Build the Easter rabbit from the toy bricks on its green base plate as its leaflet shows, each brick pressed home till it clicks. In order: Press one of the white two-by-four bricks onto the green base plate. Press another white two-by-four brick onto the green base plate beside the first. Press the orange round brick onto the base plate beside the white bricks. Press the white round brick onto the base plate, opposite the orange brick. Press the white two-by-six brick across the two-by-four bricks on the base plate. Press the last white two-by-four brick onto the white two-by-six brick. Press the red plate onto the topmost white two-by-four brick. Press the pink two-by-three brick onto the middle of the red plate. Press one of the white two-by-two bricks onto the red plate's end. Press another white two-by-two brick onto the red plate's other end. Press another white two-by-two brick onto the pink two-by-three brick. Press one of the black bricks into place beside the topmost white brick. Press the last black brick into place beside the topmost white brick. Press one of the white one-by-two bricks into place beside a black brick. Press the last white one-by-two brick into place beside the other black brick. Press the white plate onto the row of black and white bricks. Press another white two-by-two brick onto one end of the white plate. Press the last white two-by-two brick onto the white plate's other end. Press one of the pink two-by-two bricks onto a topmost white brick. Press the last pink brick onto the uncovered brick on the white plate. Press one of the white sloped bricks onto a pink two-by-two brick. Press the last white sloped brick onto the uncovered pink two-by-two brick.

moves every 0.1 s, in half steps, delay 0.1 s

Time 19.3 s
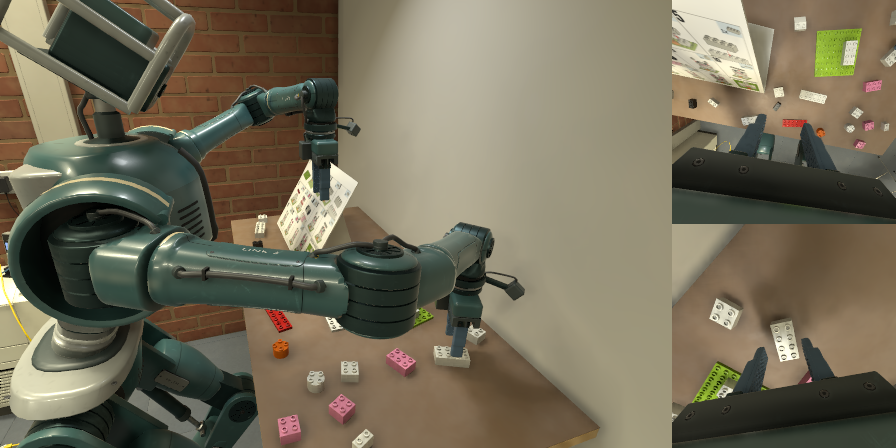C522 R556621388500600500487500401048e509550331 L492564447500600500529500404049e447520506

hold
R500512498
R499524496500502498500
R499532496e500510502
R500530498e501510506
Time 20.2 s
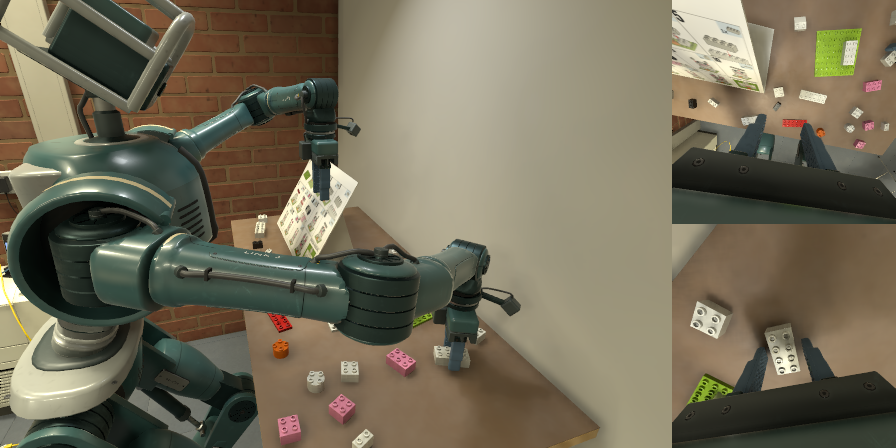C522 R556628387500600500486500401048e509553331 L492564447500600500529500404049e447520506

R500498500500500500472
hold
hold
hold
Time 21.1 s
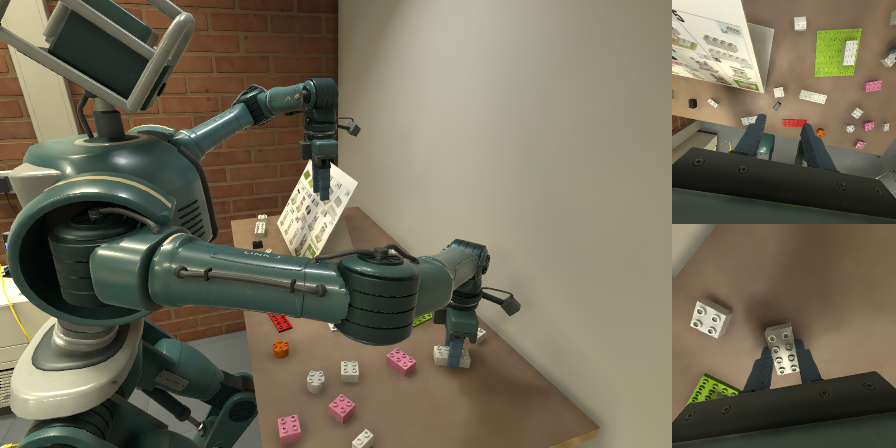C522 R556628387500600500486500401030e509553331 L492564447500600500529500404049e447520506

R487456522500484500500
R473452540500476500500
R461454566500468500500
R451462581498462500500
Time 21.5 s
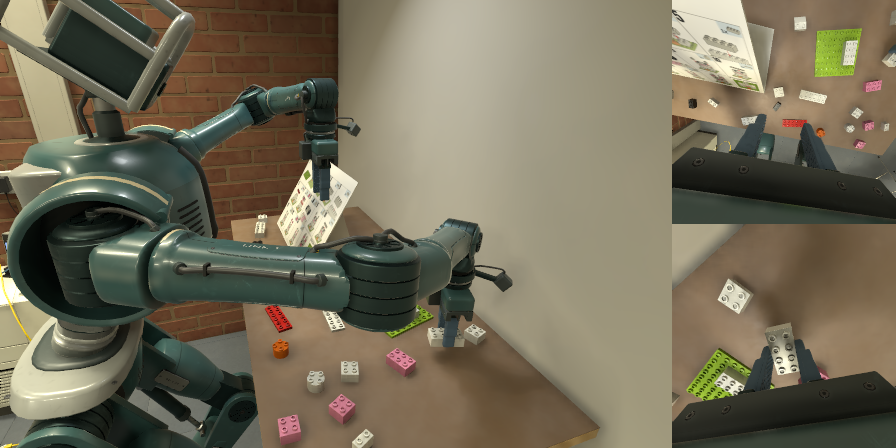C522 R552619393501600500499500400030e510549332 L492564447500600500529500404049e447520506

R447472590498462500500
R445480592500462502500
R445486592500460502500
R447492590500462500500
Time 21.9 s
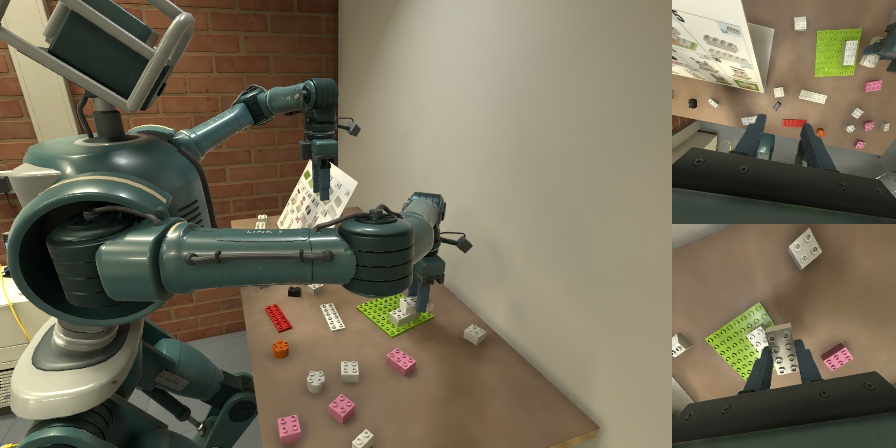C522 R539613414500600500531500405030e510546346 L492564447500600500529500404049e447520506

R451502583500466500500
R460512568502472500500
R473520546502478500500
R483526529500484500500
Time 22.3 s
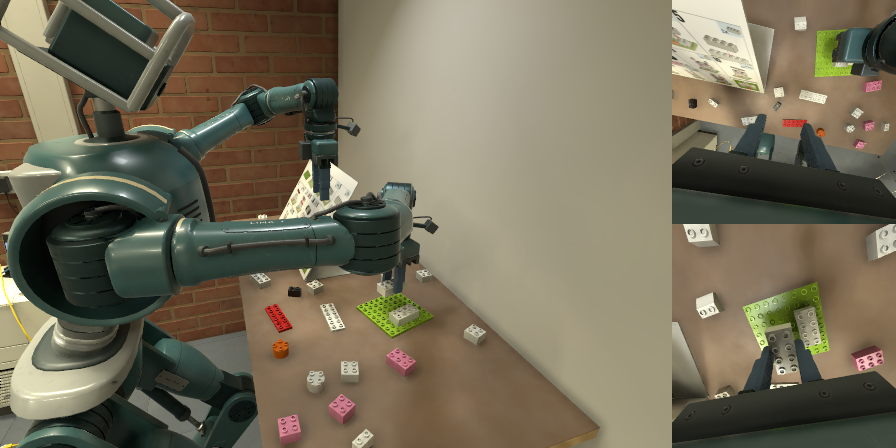C522 R531615429500600500551500414030e509548358 L492564447500600500529500404049e447520506

R491522515
R497514505
R500508500
R500506500
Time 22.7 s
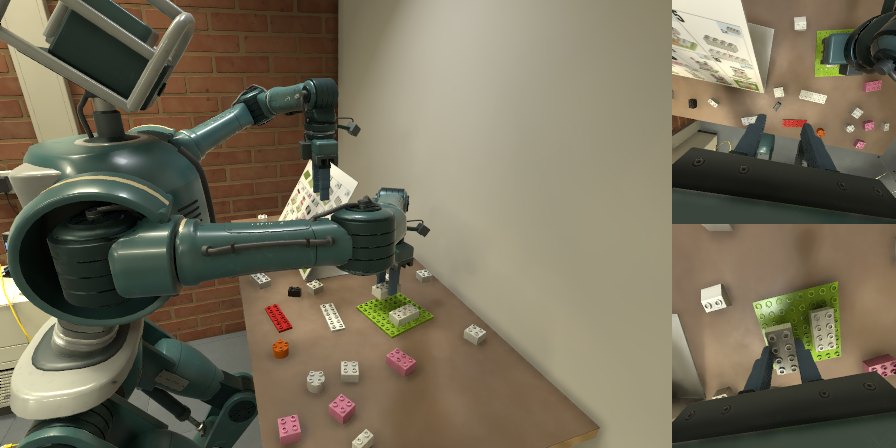C522 R530618431500600500554500416030e508550360 L492564447500600500529500404049e447520506

hold
hold
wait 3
R496508501
R495516503
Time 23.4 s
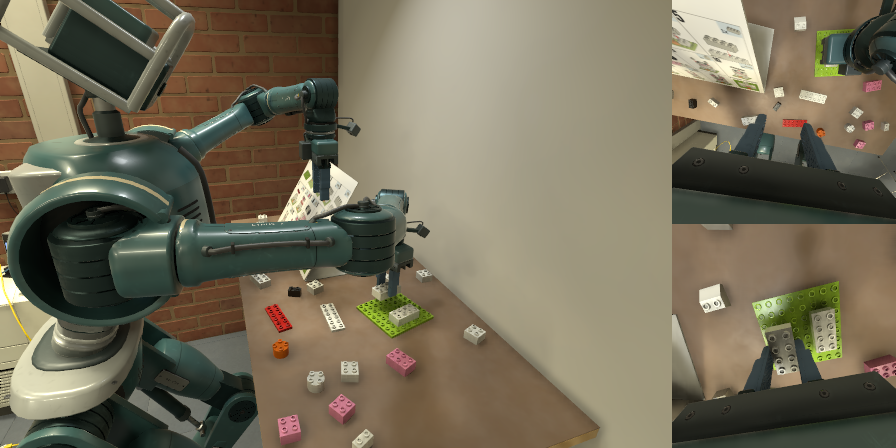C522 R529619431500600500554500416030e508550360 L492564447500600500529500404049e447520506

R497524503500498500500
R500528500
R502524500
R502516501
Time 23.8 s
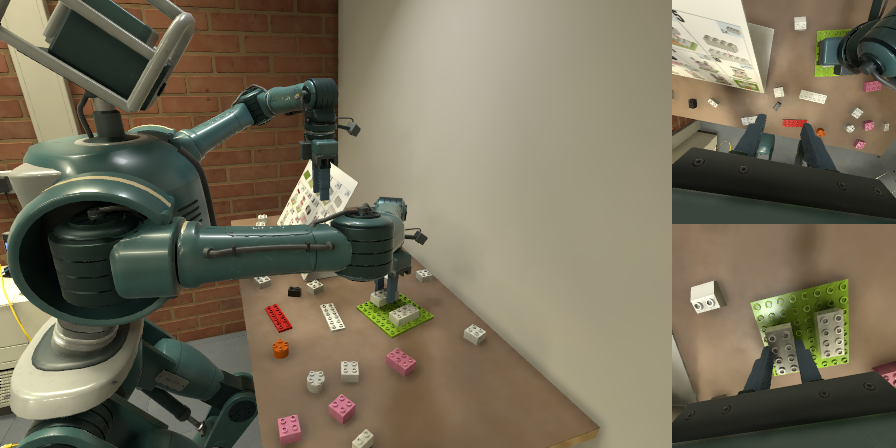C522 R529624431500600500554500416030e508553361 L492564447500600500529500404049e447520506

R504508501
R504506499
R504502499
R502502501
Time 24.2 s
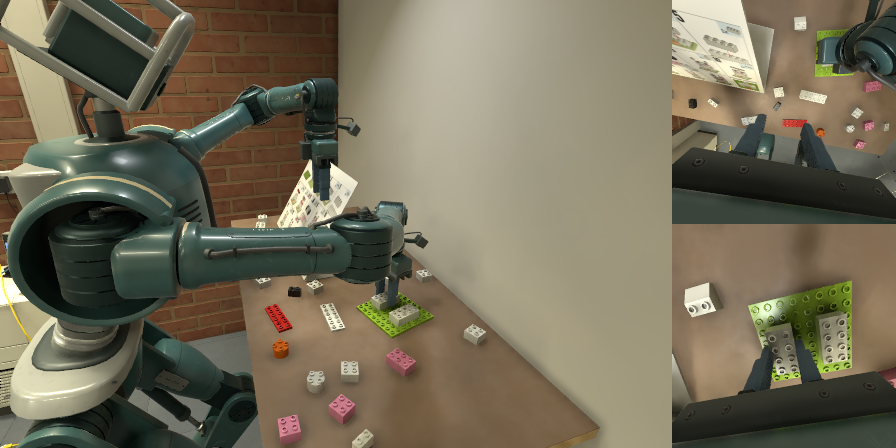C522 R530626431500600500554500416030e507554362 L492564447500600500529500404049e447520506

R499502504
R497502503
R496502499
R497504497
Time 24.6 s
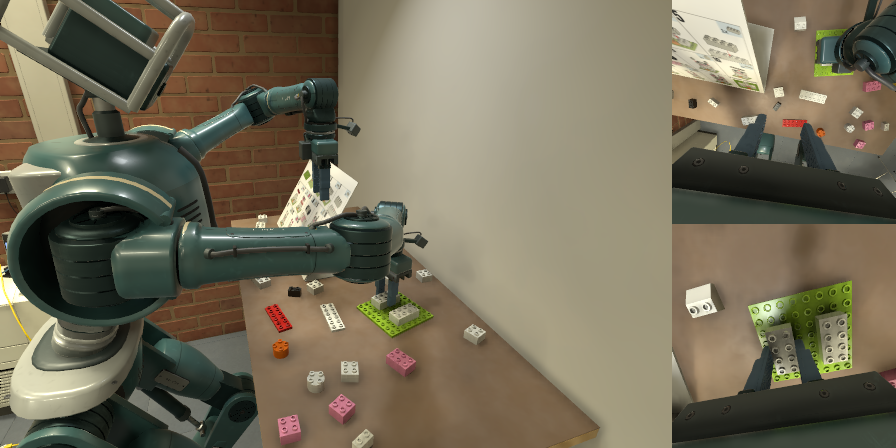C522 R529626432500600500554500416030e507554362 L492564447500600500529500404049e447520506

R500510498
R501518498
R502526500
R502532500
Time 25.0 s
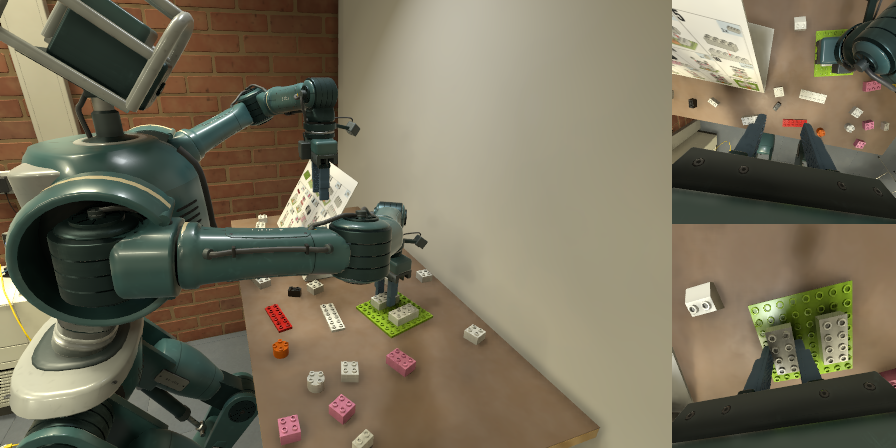C522 R529626432500600500554500416030e507554362 L492563446500600500529500404049e447520506

R502532500
R501526498
R501514498
R501502498
R501500498
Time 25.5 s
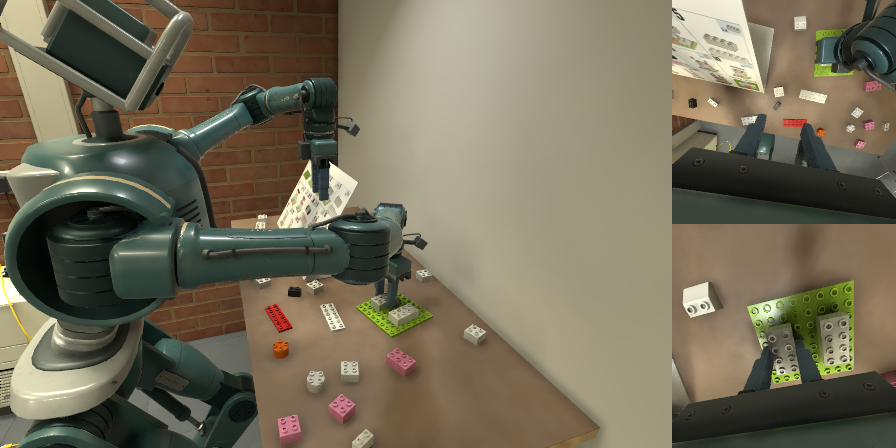C522 R529627432500600500554500416030e507555362 L492564447500600500529500404049e447520506

hold
hold
hold
R500500500500500500510
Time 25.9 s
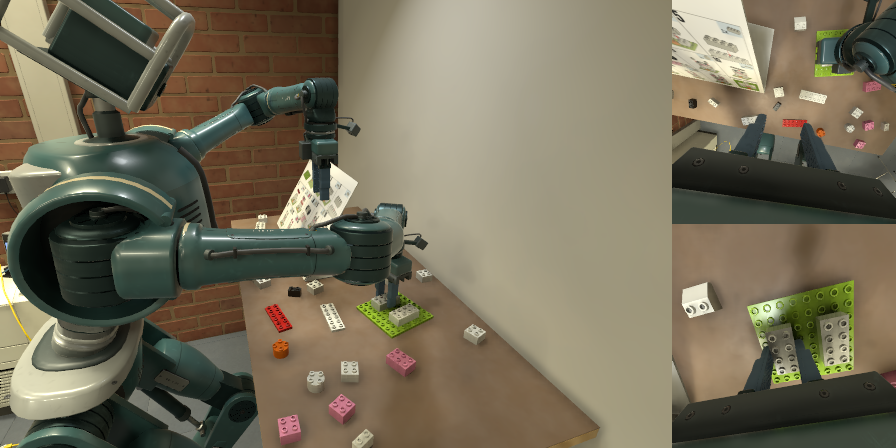C522 R529627432500600500554500416030e507555362 L492564447500600500529500404049e447520506

hold
hold
hold
R500496500
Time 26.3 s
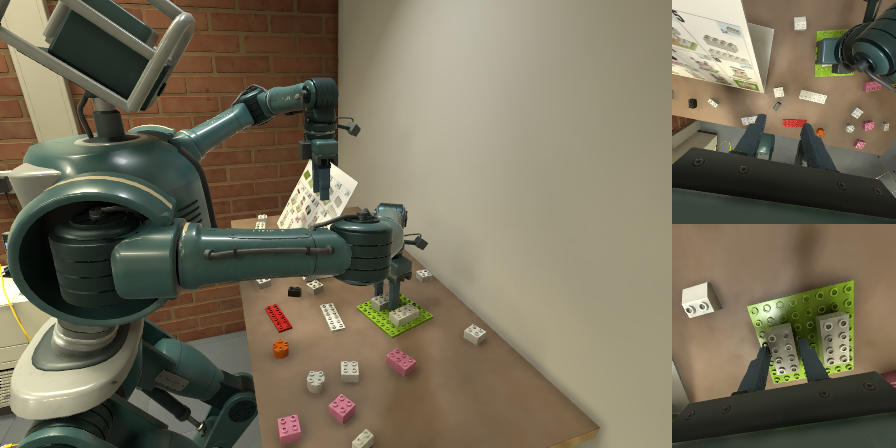C522 R529627432500600500554500416040e507555362 L492564447500600500529500404049e447520506

R500484500
R498470499
R487456491500496500500
R470448481500492500508e509462469 Le500500500
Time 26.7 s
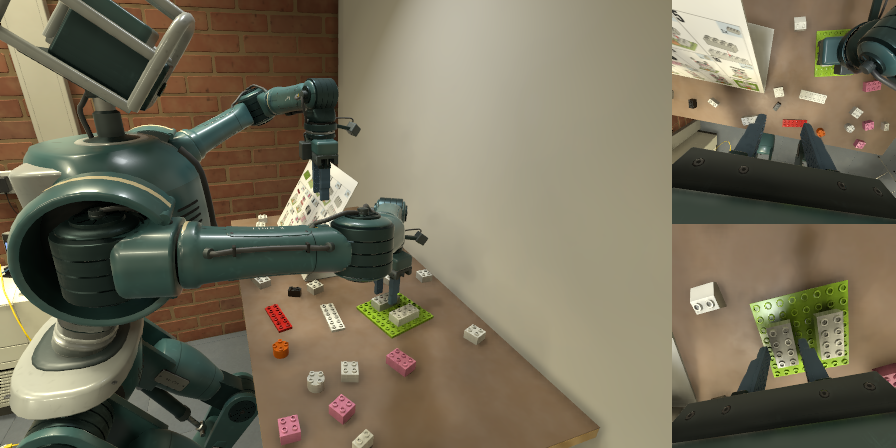C522 R529622431500600500555500416040e508553361 L492564447500600500529500404049e447520506

R446454466500486500500e512462449
R427464450500484502500e509468438 Le500500500
R415476443500482502500
R413484442498482500500
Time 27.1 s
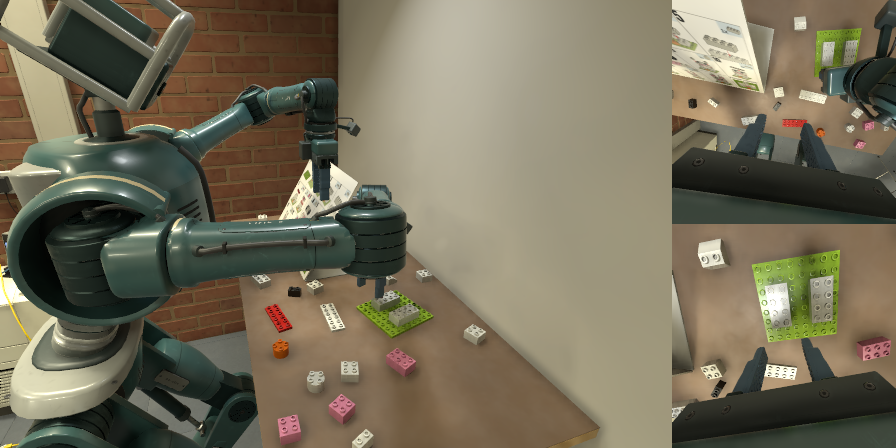C522 R517613423500600501563501422048e510545351 L492564447500600500529500404049e447520506

R411492442498482500500
R411496442499484502500
R410500440500484502500
R410504440500482500500
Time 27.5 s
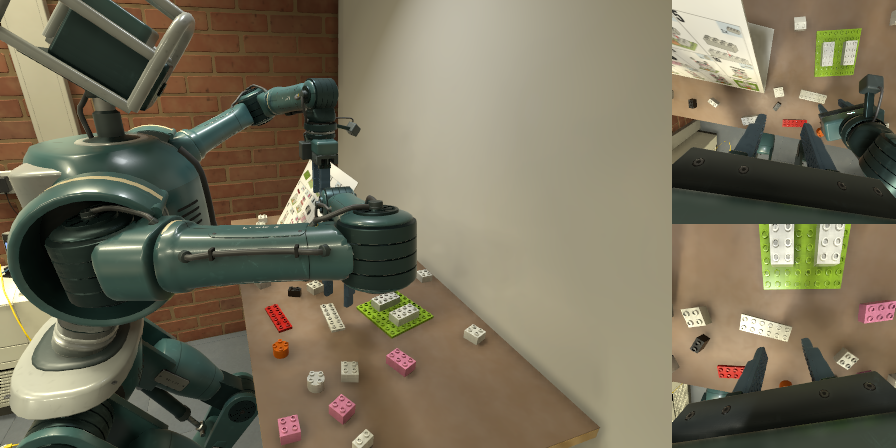C522 R496611409500600501573500432048e510542337 L492564447500600500529500404049e447520506

R410510440498482500500
R413514442499482502500
R425520451499484502500
R438526460498488500500e500510494
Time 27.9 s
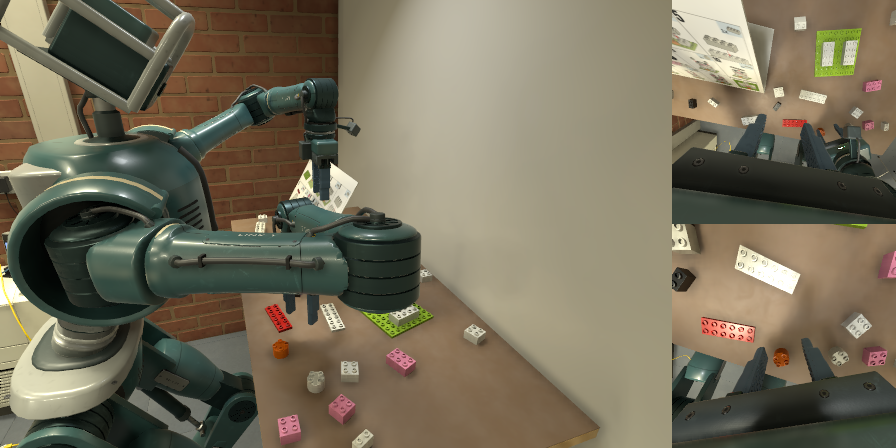C522 R478614397500600501581500442048e509544331 L492564446500600500529500404049e447520506

R458528472498492500500e501510498
R473526484500494500500
R486522493500496502500
R495516497
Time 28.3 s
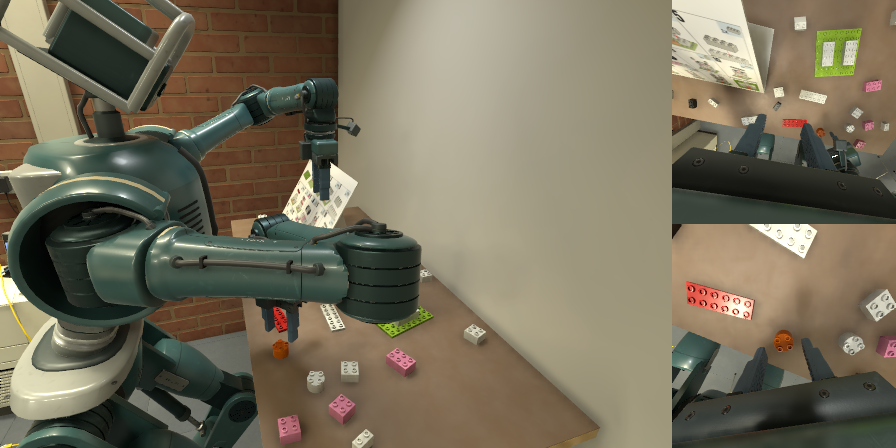C522 R471619393500600501584500446048e509547331 L492564447500600500529500404049e447520506

R500508498
hold
R500502500
hold
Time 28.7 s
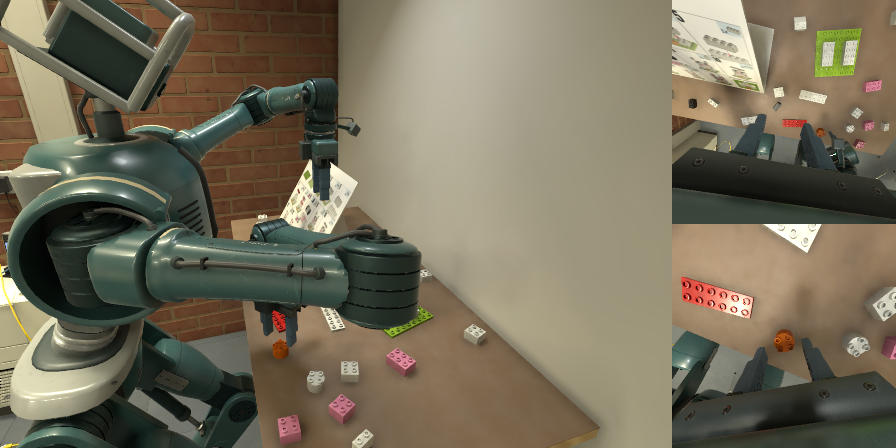C522 R471620393499600501584501446048e509547330 L492564447500600500529500404049e447520506

hold
hold
R500512500500500498500
R500524500
R500532500
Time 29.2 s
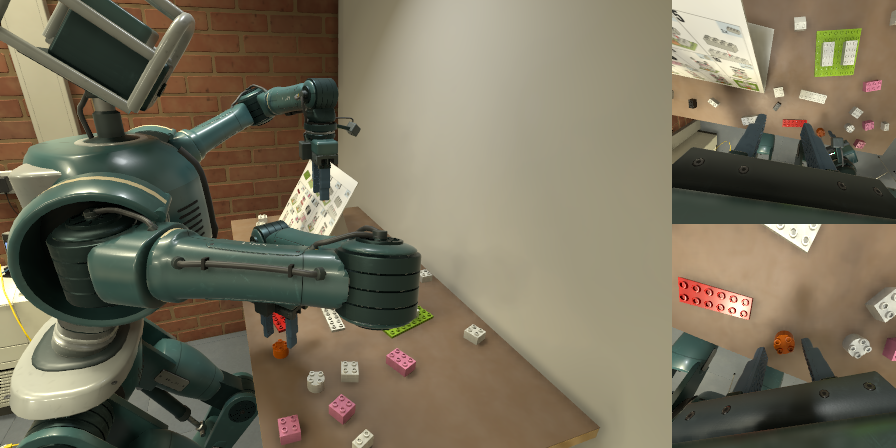C522 R471623393500600500584500446048e509549331 L492564447500600500529500404049e447520506

R500530500
R500522500
R500514500
hold
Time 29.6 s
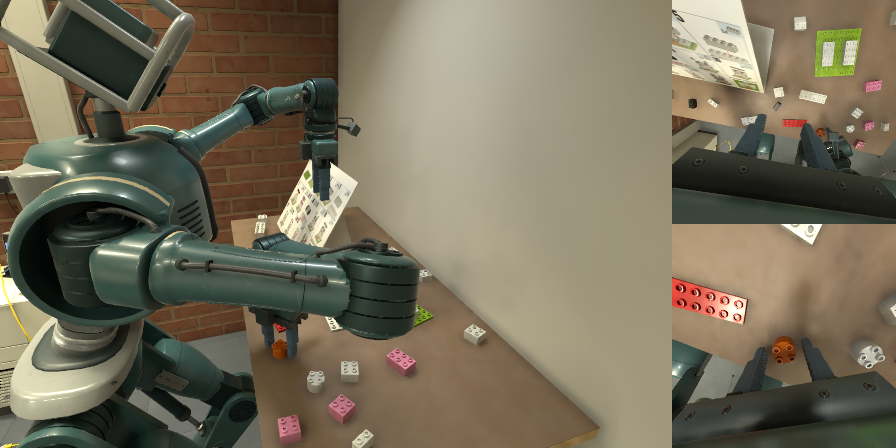C522 R471628393500600500584500446048e509552332 L492564447500600500529500404049e447520506

hold
hold
R500500500500500500472
hold
hold
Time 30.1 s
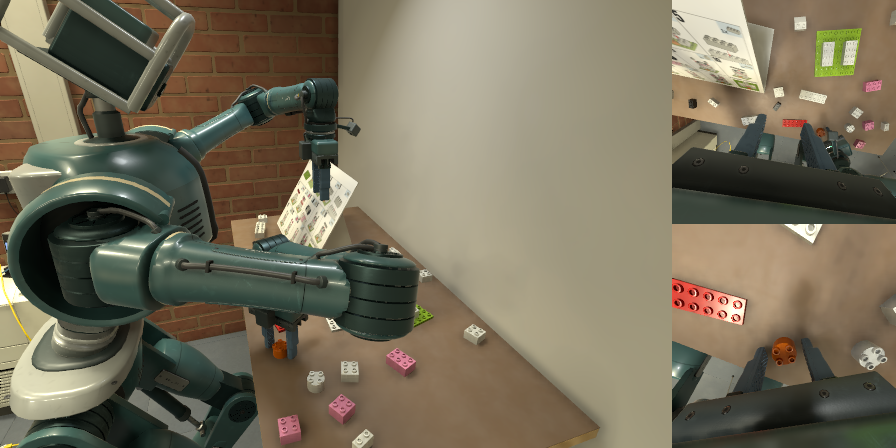C522 R471628393500600500584500446044e509552332 L492564447500600500529500404049e447520506

hold
hold
hold
R502492500
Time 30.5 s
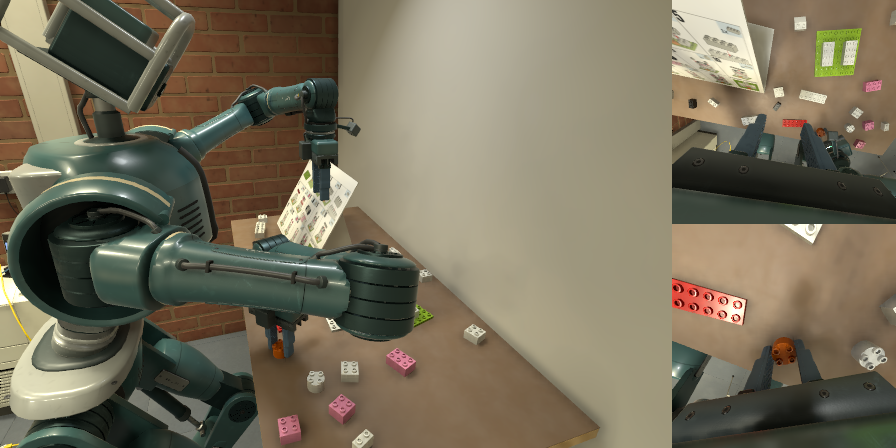C522 R471628393500600500584500446030e509552332 L492564447500600500529500404049e447520506

R502478501500502500500
R512464507500506500500
R528454513500510500500
R550452524500514500500
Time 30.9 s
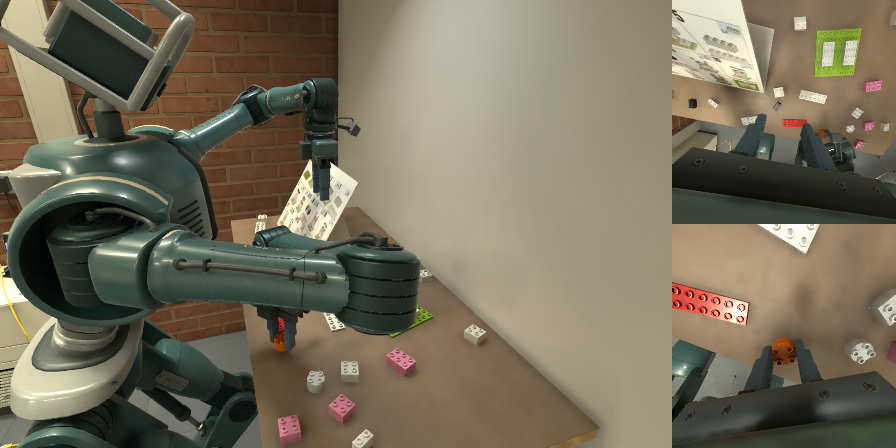C522 R474621395500600500582500443030e509548331 L492564447500600500529500404049e447520506

R569458534500518500500
R585464540500520500500
R590472543500518500500
R592478545500518500500e502484524
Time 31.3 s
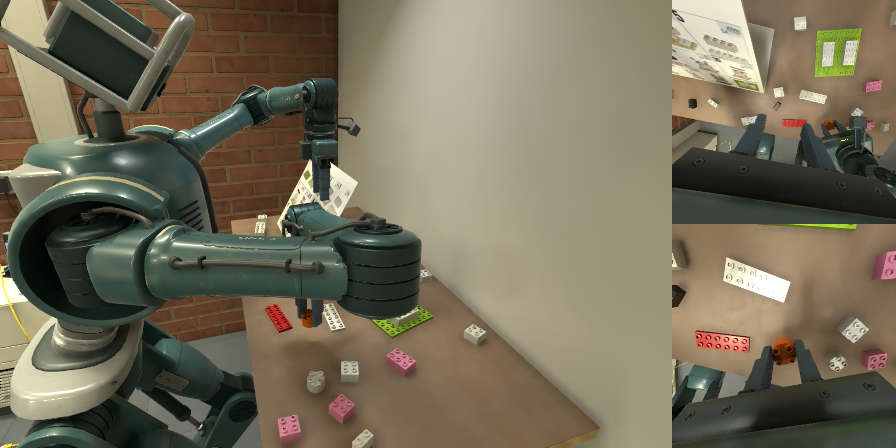C522 R488614401500600500575500433030e509544331 L492564447500600500529500404049e447520506

R590486545500520500500
R592490546501520498500
R592496545501520498500
R587504542502518500500
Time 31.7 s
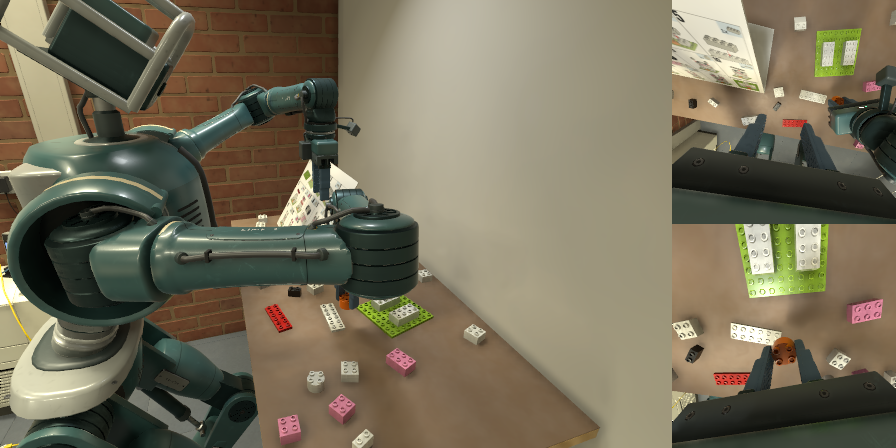C522 R510611412500600500563500422030e510543338 L492564447500600500529500404049e447520506

R573514535500516500500
R554522527500512498500
R536526518500508498500
R519526510501504498500
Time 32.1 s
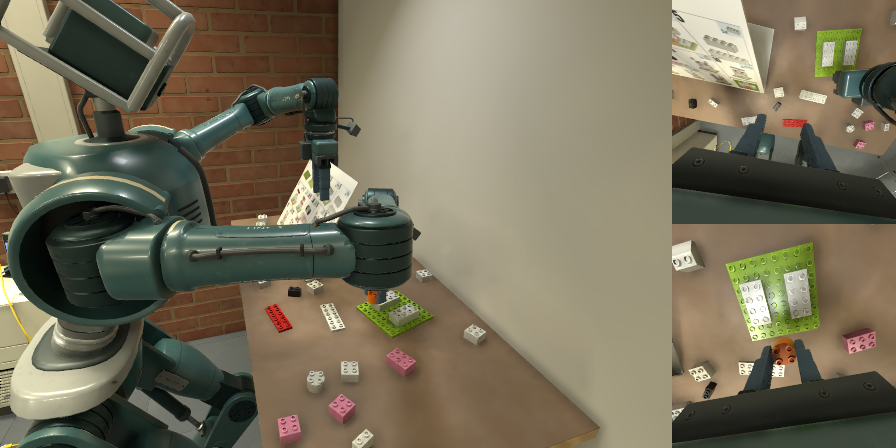C522 R523615418500600500555500417030e510546346 L492564447500600500529500404049e447520506

R509518504
R502510501
R500506500
hold
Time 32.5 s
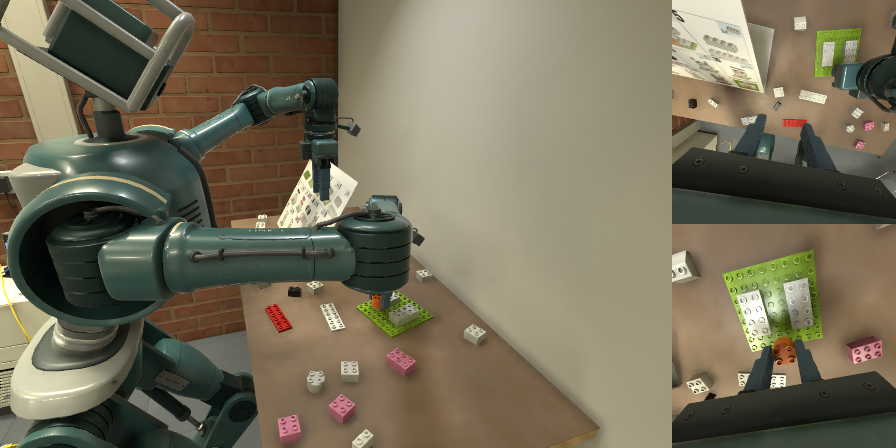C522 R524618419501600500555500416030e510547346 L492564447500600500529500404049e447520506

hold
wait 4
R500508498500502502500
R498518499
R498528499
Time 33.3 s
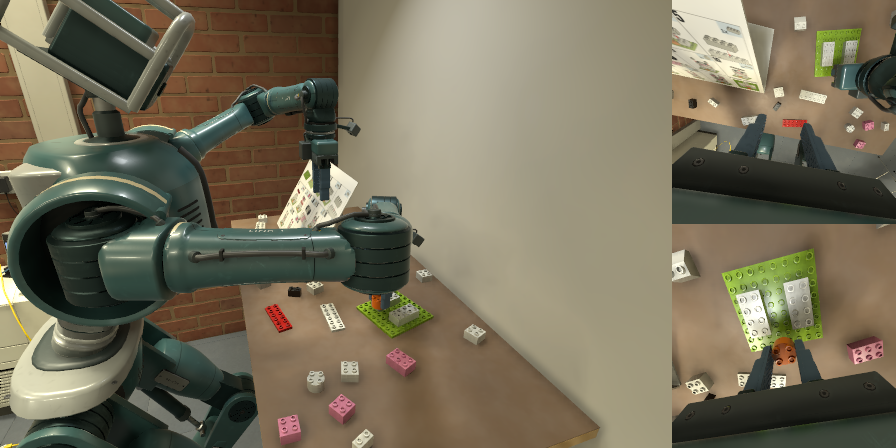C522 R524619418500600500554500416030e510549346 L492564447500600500529500404049e447520506

R500534500
R502528501
R502518501
R504508499
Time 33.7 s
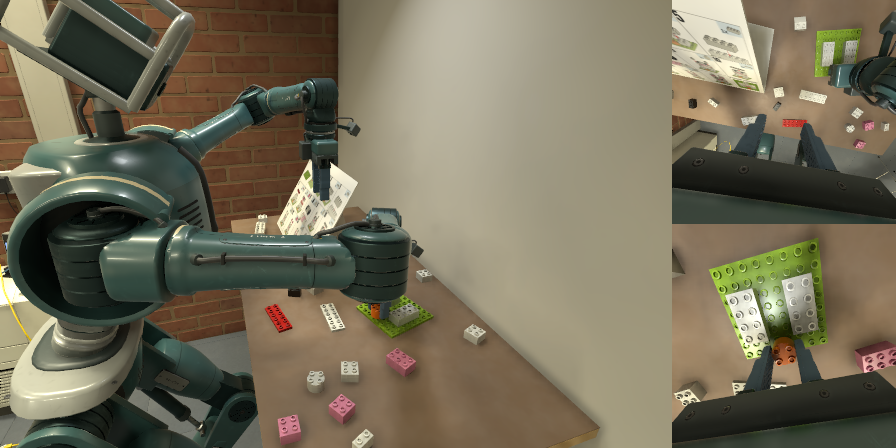C522 R523625418500600500554501416030e510551347 L492564447500600500529500404049e447520506

R504506499
hold
R500502502
R499502504
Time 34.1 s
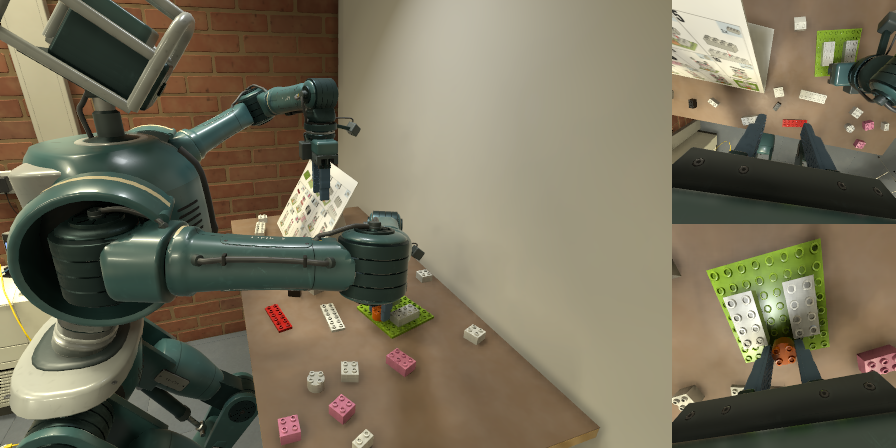C522 R524626418500600501554501416030e510552347 L492564447500600500529500404049e447520506

hold
R496504501
R497504497
R499508496
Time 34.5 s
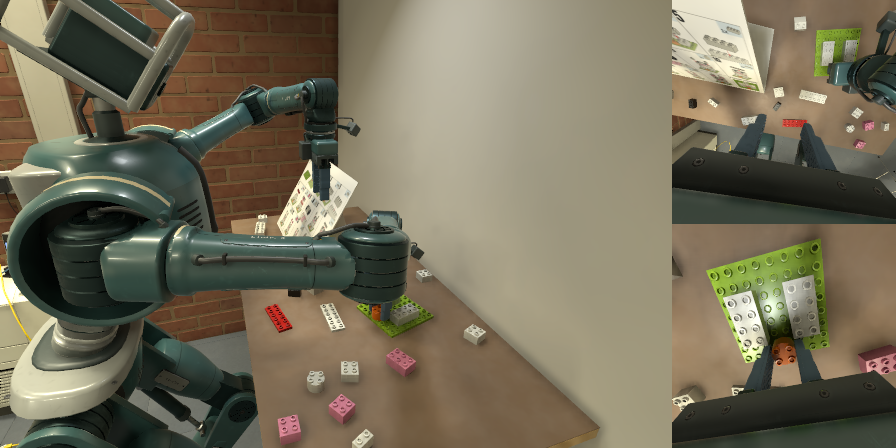C522 R524626419500600501554500416030e510552347 L492564447500600500529500404049e447520506

R501512498498500500500
R501518498
R501522498
hold
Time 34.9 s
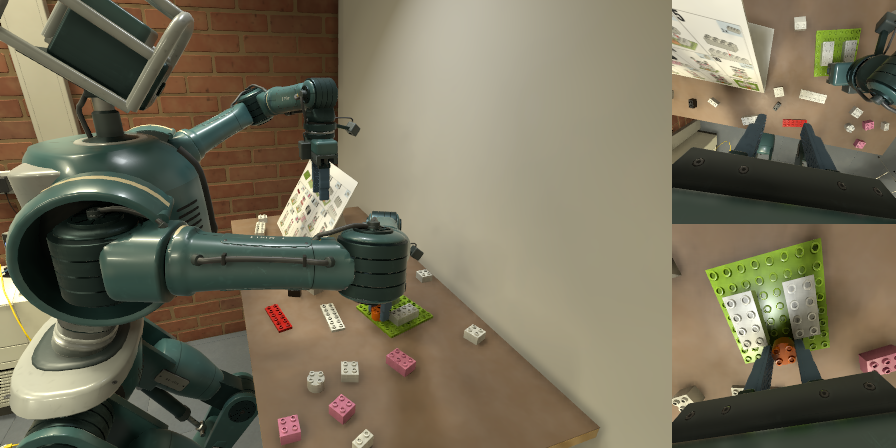C522 R524627419500600500554500416030e510553348 L492564446500600500529500404049e447520506

R501516498
R501508498
R501502498
R501500498
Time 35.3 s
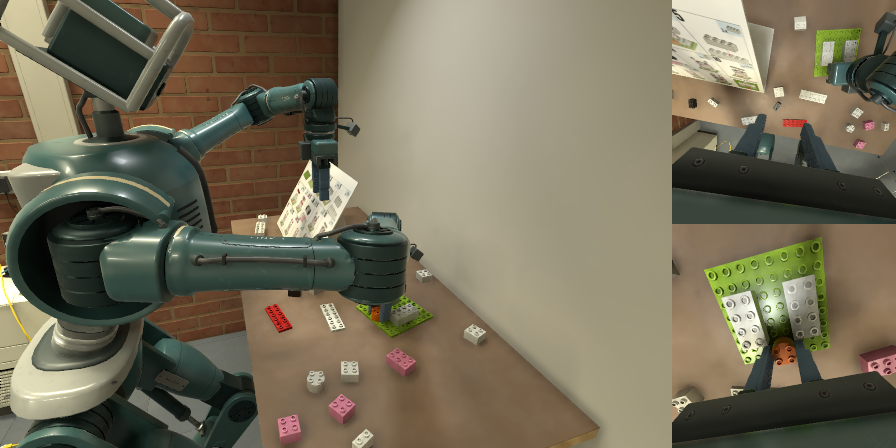C522 R524627419500600500554500416030e510553348 L492564447500600500529500404049e447520506

hold
hold
hold
R500500500500500500510
hold
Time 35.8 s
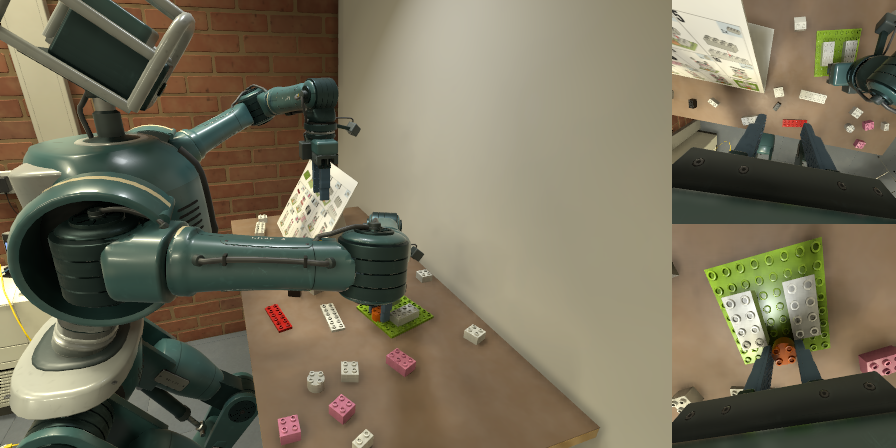C522 R524627419500600500554500416031e510553347 L492564447500600500529500404049e447520506

hold
hold
R500498500
R500486500
R498470499500502500500
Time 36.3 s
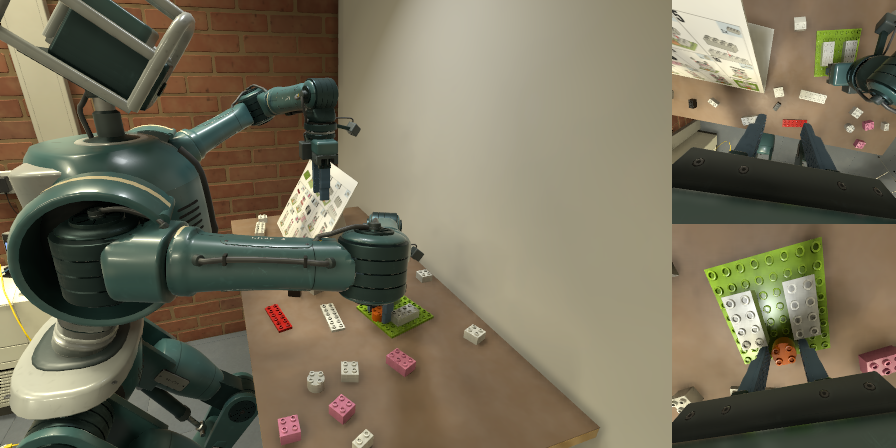C522 R524626419500600500554500416040e510552347 L492564447500600500529500404049e447520506

R491454488500508500500
R481446474500516500509
R464450449500524500500e500462442 Le500500500
R449462430500528500500
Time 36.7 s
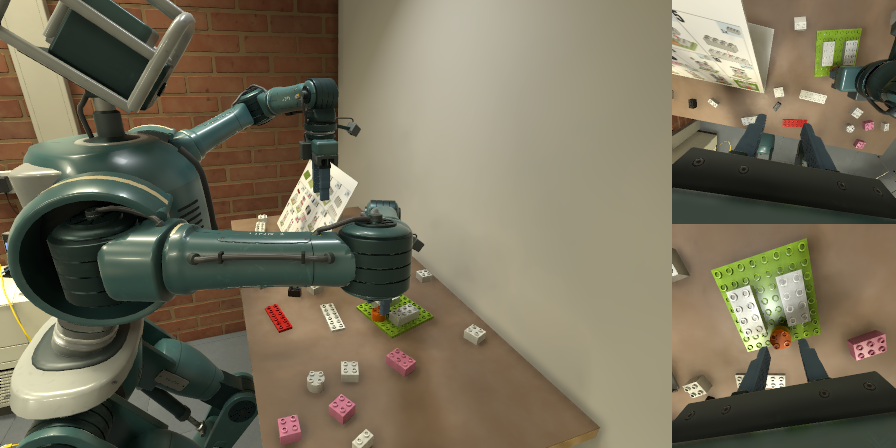C522 R521616415500600500547500412046e510546340 L492564447500600500529500404049e447520506

R442476418500532500500
R439486415499532502500
R436494413499532502500
R437498415499530502500
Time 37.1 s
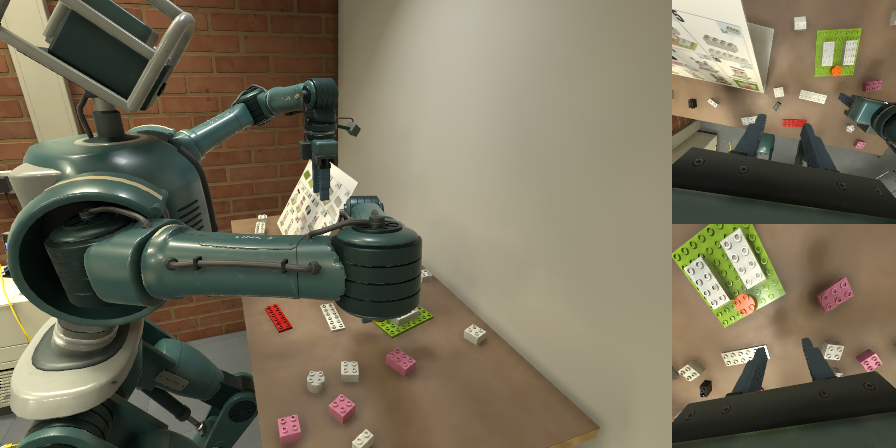C522 R509612398500600500526500404049e507542322 L492564447500600500529500404049e447520506

R436506413500532500500
R439512416500532500500
R446520427499528502500
R458526441499522502500
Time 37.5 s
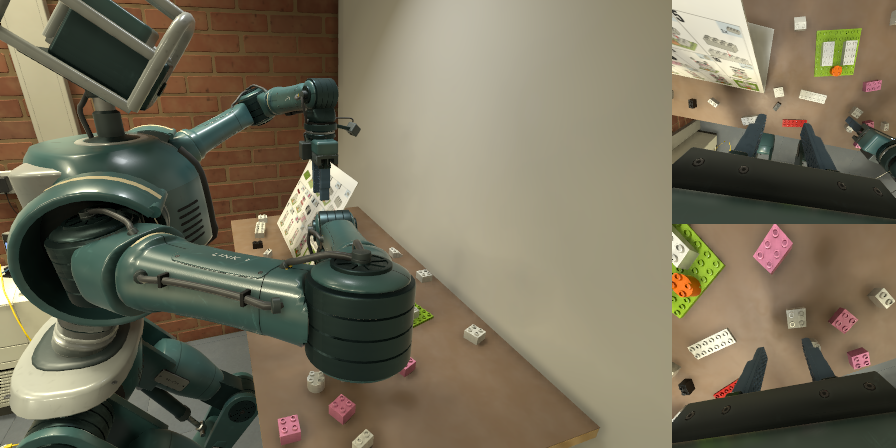C522 R497612382501600501506501400049e502543308 L492564447500600500529500404049e447520506

R471530460498516500500e481508468
R481528476498512500500
R491522488
R497516495
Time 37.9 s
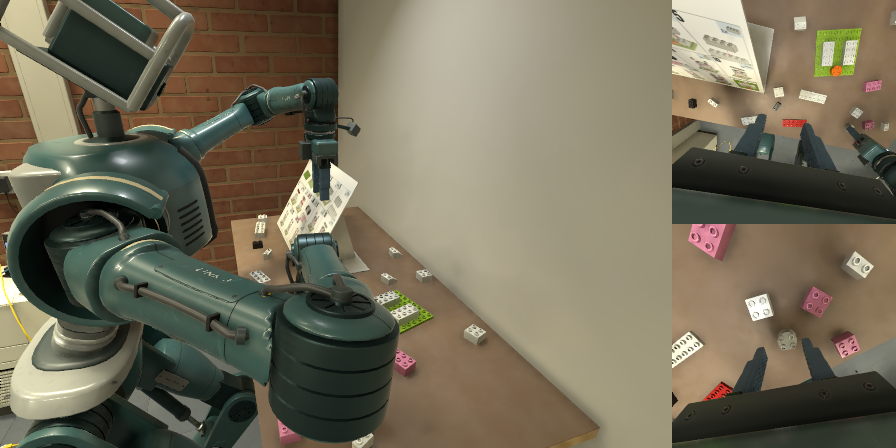C522 R490619372500600500492500400049e498546300 L492564447500600500529500404049e447520506

hold
R500504500
hold
hold
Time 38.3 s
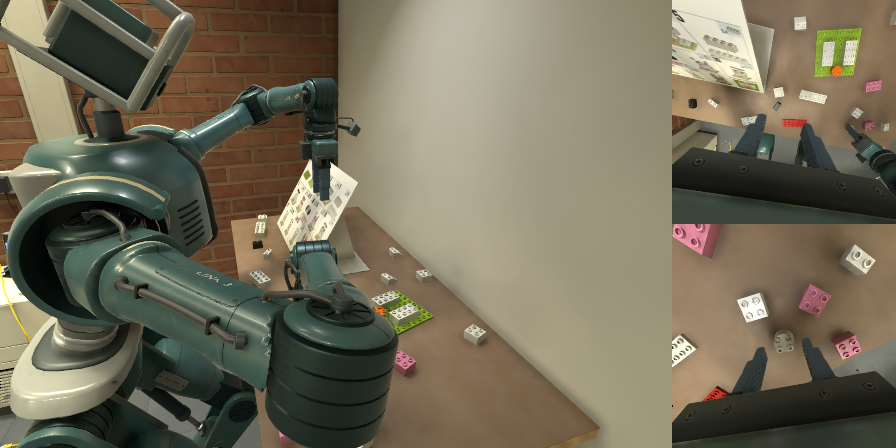C522 R490620372500600500492500400049e498547300 L492564447500600500529500404049e447520506

hold
R500512500502500500500
R500524500
R500532500
R500530502
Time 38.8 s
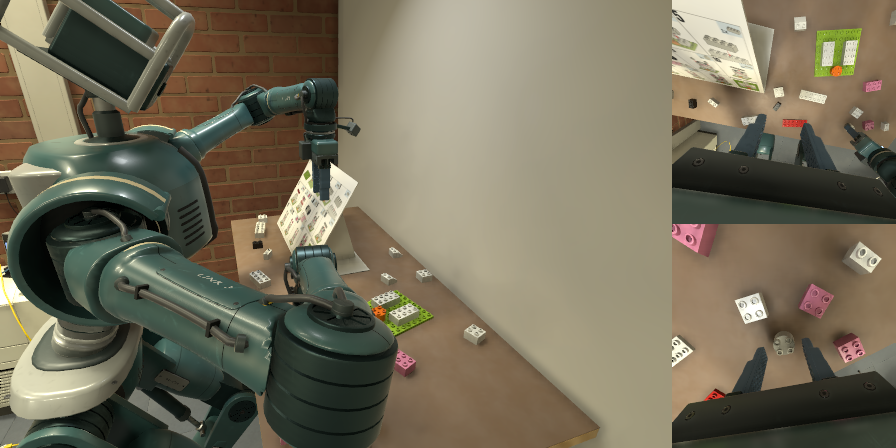C522 R490623372500600501492501400049e497548300 L492564447500600500529500404049e447520506

R500524500
R500514500
hold
hold
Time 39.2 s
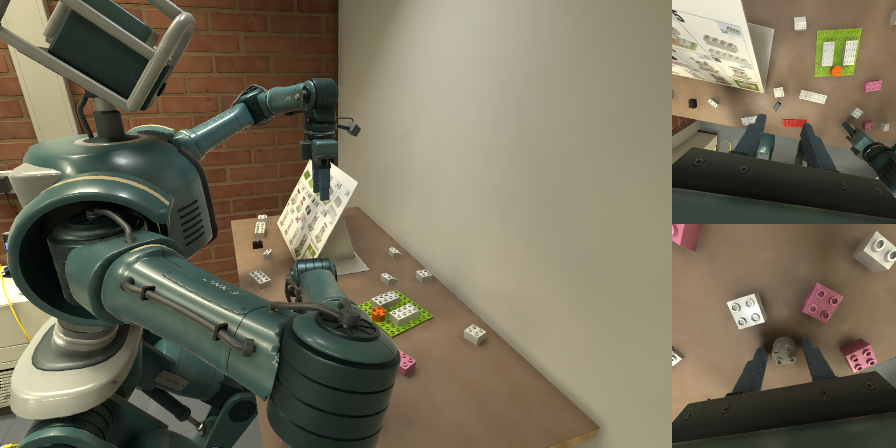C522 R490628372500600501492501400049e498551301 L492564447500600500529500404049e447520506

hold
R500500500500500500472
hold
hold
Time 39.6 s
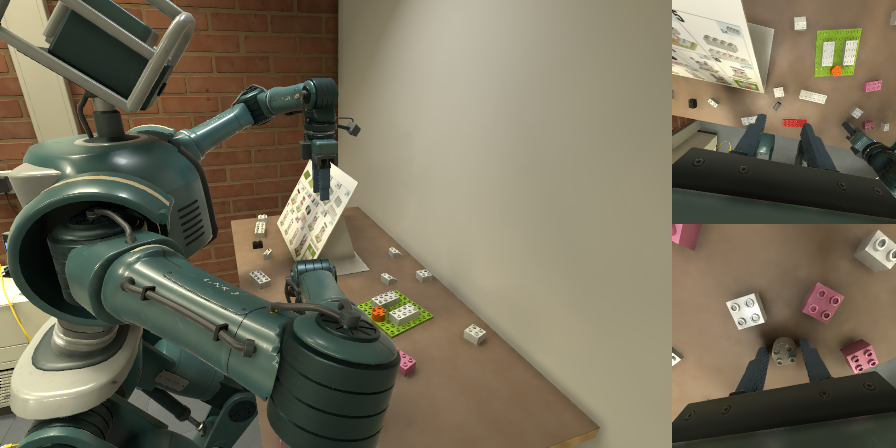C522 R490628372500600501492501400035e498551301 L492564447500600500529500404049e447520506

hold
hold
hold
R500490500
R502476501500498500500
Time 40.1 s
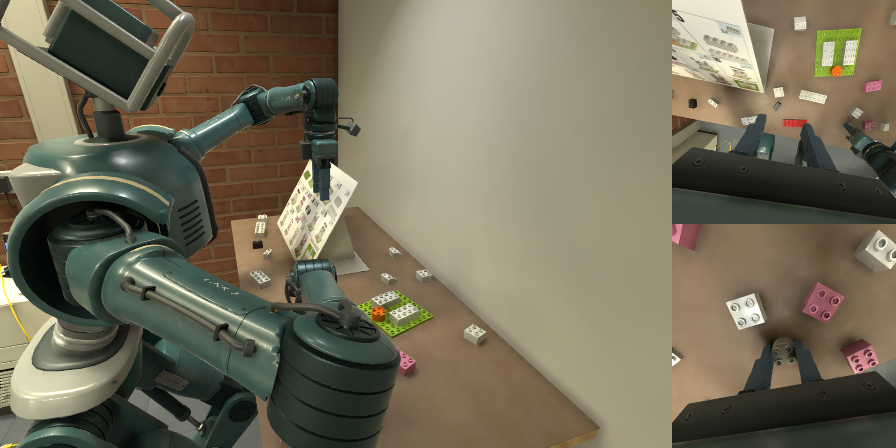C522 R490627372500600501492501400030e498550301 L492564447500600500529500404049e447520506

R512462514500492500500
R529456532500486500500
R547456554500482500500
R563460570500478500500
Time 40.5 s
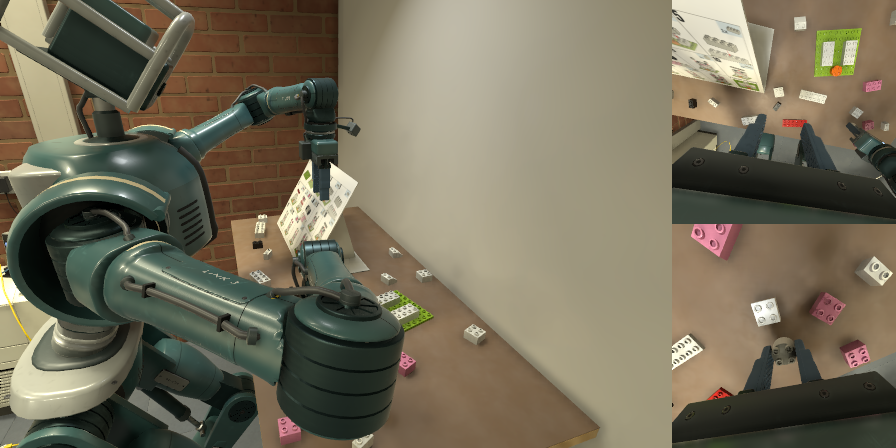C522 R494620377500600501499501400030e499547303 L492564446500600500529500404049e447520506

R572468579500476500500e534476578
R578474585500474498500
R575480584501474498500
R575484584502474500500
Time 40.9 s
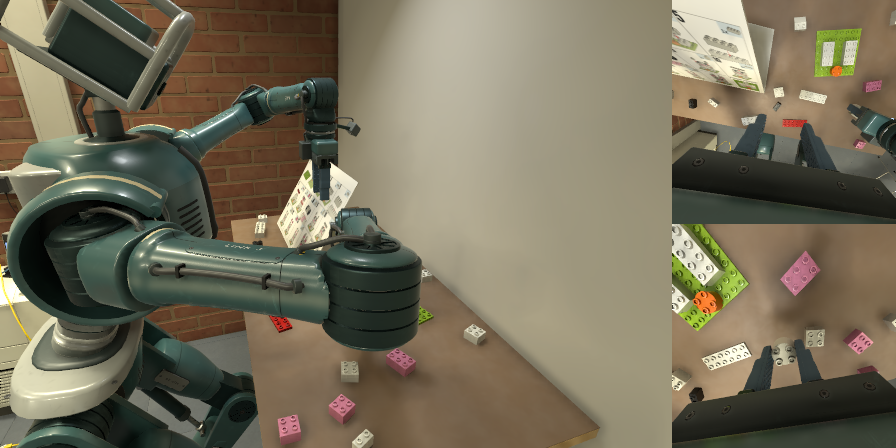C522 R511613396500600500520500402030e508543322 L492564447500600500529500404049e447520506

R578488585502476500500
R578492585500476498500
R580496587500474498500
R580500585501474498500
